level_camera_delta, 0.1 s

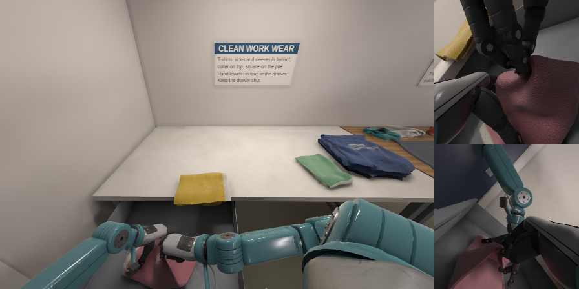R -159 524 217, -51 85 14, -82 -53 23, 0, tips 12 41 123, 22 51 126, 5 47 122. L -213 602 269, -5 100 -8, -57 -9 -82, 96, tips 9 28 115, 23 -120 117, 4 -78 125. Base. Head -45 30. Camera 1308, 0 50 87, 100 0 0

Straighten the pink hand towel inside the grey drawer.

R500500500t507533483i496472485m500496497 L494497500t500500500i500501501m500500500 B500500500
